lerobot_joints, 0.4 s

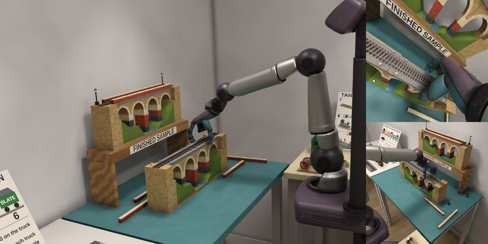R joints 2 10 -3 99 2 33 -1, 567 -17 172, 1 0 -100, 100 -6 1, 70, tips 15 3 124, 24 87 126, 7 88 126, -10 42 58, -22 41 53. Torso joints 530. Camera -161 1477 643, 46 -86 -23, -88 -46 -6
{"j1.pos": 1.5, "j2.pos": 9.6, "j3.pos": -2.5, "j4.pos": 99.2, "j5.pos": 1.5, "j6.pos": 33.3, "j7.pos": -1.4, "grip.pos": 73, "thumb_x.pos": 15.5, "thumb_y.pos": 2.6, "thumb_z.pos": 124.4, "index_x.pos": 23.7, "index_y.pos": 87.5, "index_z.pos": 125.7, "middle_x.pos": 6.6, "middle_y.pos": 87.9, "middle_z.pos": 125.7, "ring_x.pos": -9.8, "ring_y.pos": 42.1, "ring_z.pos": 57.8, "little_x.pos": -21.6, "little_y.pos": 40.7, "little_z.pos": 52.9, "t1.pos": 530.3}

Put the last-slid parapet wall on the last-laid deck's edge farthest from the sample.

{"j1.pos": 4.1, "j2.pos": 2.9, "j3.pos": -3.3, "j4.pos": 102.5, "j5.pos": 4.5, "j6.pos": 36.8, "j7.pos": -6.6, "grip.pos": 43, "thumb_x.pos": 15.0, "thumb_y.pos": 19.0, "thumb_z.pos": 124.4, "index_x.pos": 23.7, "index_y.pos": 73.1, "index_z.pos": 125.8, "middle_x.pos": 6.6, "middle_y.pos": 71.0, "middle_z.pos": 125.8, "ring_x.pos": -9.9, "ring_y.pos": 40.5, "ring_z.pos": 66.2, "little_x.pos": -20.9, "little_y.pos": 39.4, "little_z.pos": 59.2, "t1.pos": 530.3}
